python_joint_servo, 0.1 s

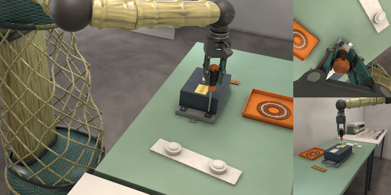R joints 85 36 85 88 -94 -82 -64, 832 -151 1012, 1 0 -100, -90 -43 -1, 31. Torso joints 804. Camera 1088 -1362 1701, -32 78 -54, 92 40 3
arm.servo_j([1.492, 0.636, 1.477, 1.532, -1.633, -1.424, -1.110])
arm.gripper.move(0.031)
torso.move(0.804)

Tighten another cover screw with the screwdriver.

arm.servo_j([1.481, 0.637, 1.489, 1.527, -1.635, -1.427, -0.662])
arm.gripper.move(0.021)
torso.move(0.803)
